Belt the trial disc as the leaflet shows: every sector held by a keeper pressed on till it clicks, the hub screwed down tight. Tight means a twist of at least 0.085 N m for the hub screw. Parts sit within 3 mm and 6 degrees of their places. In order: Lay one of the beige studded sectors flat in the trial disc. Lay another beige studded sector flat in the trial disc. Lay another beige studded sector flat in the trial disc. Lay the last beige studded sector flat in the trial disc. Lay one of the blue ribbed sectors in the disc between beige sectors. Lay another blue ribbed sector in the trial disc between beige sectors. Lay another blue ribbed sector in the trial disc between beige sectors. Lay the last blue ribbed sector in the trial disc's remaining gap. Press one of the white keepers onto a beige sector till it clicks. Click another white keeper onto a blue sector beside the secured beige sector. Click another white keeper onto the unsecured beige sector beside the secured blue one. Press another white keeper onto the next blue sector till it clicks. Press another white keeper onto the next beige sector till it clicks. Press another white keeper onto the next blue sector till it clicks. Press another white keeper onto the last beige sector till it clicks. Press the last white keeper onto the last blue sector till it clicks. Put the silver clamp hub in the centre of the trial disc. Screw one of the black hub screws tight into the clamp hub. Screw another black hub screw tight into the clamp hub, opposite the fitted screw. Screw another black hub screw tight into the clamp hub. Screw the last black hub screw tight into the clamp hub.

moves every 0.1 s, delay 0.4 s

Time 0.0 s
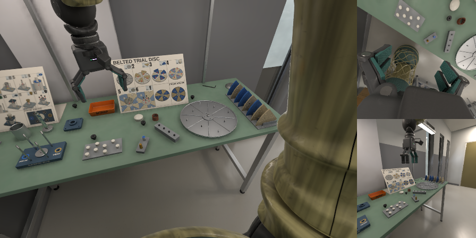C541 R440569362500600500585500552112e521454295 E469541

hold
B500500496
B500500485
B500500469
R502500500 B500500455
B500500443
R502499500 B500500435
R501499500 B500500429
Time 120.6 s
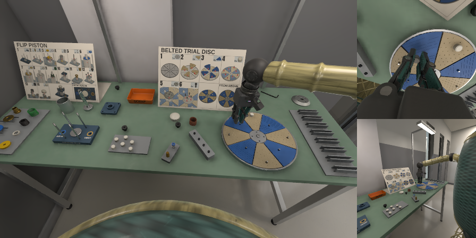C547 R572633380499600500599501510014e656550297 E517547

hold
hold
hold
hold
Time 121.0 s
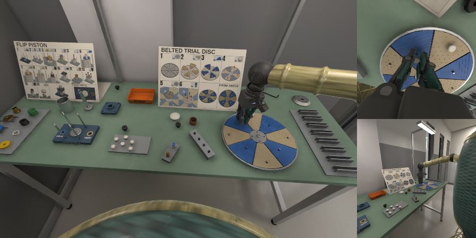C547 R573635380500600500599500510014e657551297 E517547

R499499500
hold
R499500501
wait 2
R500501499
R500503499
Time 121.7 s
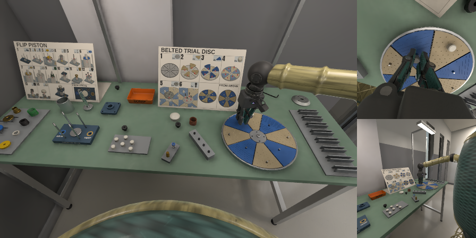C547 R573635380500600500599500510014e656551298 E517547

R499505500
R499505501
R500505500
R500505500
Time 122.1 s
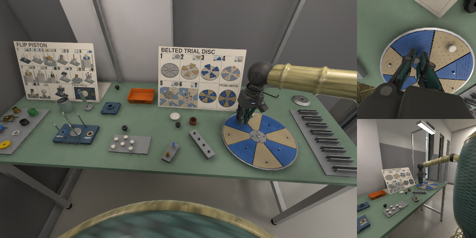C547 R573636380500600500599500510014e657551298 E517547

R499505500
R499506500
R499505500
R499504500
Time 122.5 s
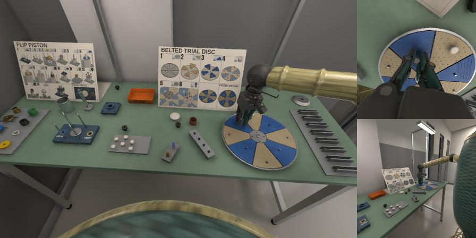C547 R573638380500600500599500510014e656552298 E517547

R499505500
hold
R499503500e502506499
R499501500
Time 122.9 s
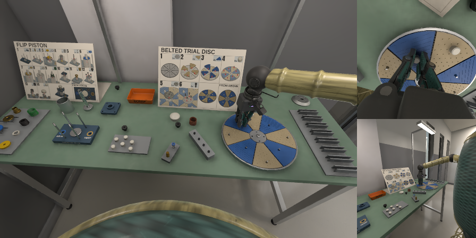C547 R573639380500600501599500510014e656552299 E517547

R499500500
R499499500
hold
hold
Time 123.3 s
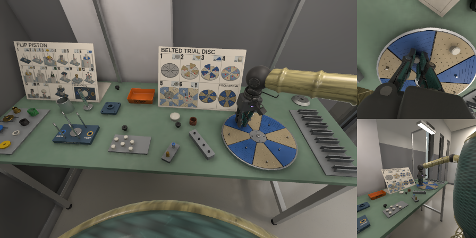C547 R573639380500600500599500510014e656553298 E517547

R499499500500500500514
R499499500500500500510
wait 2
R500497500
R499489500
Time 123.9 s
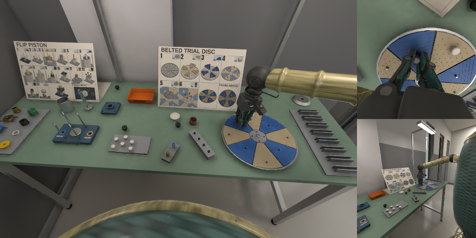C547 R573639380500600500599500510026e656553298 E517547

R491484498
R474485494e491491509
R457490491e484494518
R445495489e476493526
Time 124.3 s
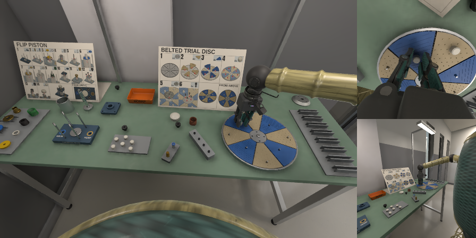C547 R573638380500600500599500510024e656552298 E517547

R439498487e471494530
R437499486e469495531
R437500485e466496531
R438500486500499501500e462495531
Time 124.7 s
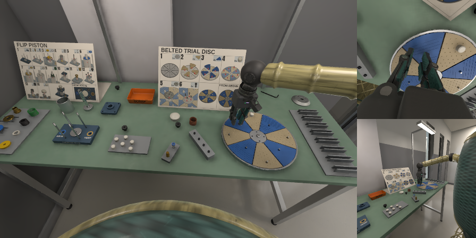C547 R560633377500600501599500510024e650548305 E517547

R437499486e459496531
R438498486e457496530
R438499486500499500500e455497529
R438500486e452498528
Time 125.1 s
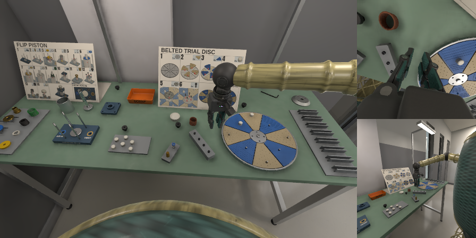C547 R530633370500600501599500511024e634546319 E517547

R437500486e450499526
R437499486e448499524
R437499486e448499521
R438499486500499501500e446501519
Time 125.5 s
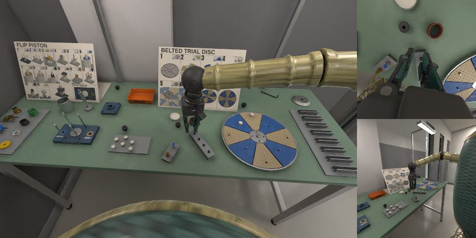C547 R507632365501600501599499512024e614544331 E517547

R438499486e445500516
R438500486e443501514
R438500486e443502511
R438499487e442505509
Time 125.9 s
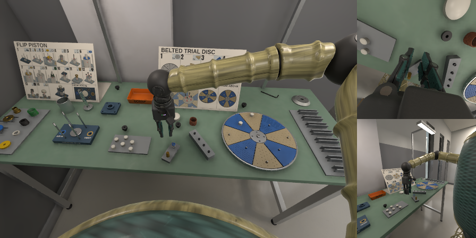C547 R476632358500600500599500512024e591544341 E517547

R441499487e444503505
R446500488501499500500e448505503
R457503490
R475509495
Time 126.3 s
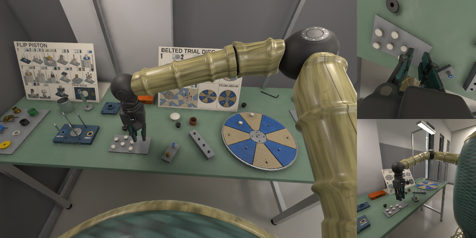C547 R449632352500600500599500513024e566545346 E517547

R490511499
R498507500
R500502500500500501500
hold
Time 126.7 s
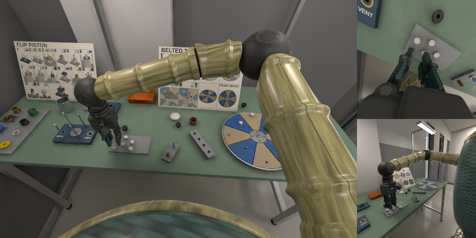C547 R432633348501600500599499514024e547547346 E517547

hold
hold
hold
R501500500
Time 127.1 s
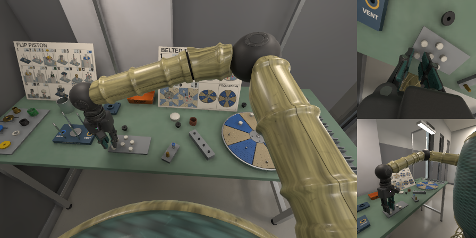C547 R430636348500600500599500514024e547548346 E517547

R502500500
hold
hold
hold
R500506500
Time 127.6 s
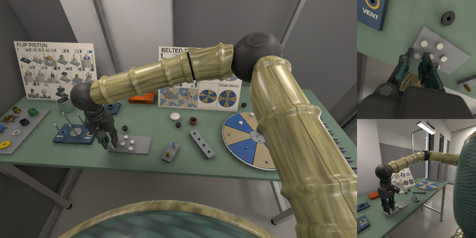C547 R431636348500600500599500514024e547548346 E517547

R500513499e499510502
R500516499
R500514499
hold
R500502500
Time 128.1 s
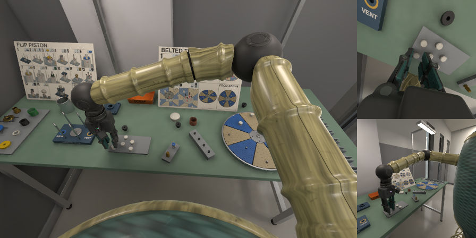C547 R431637348500600500599500514024e547549347 E517547

R500500500
hold
hold
hold
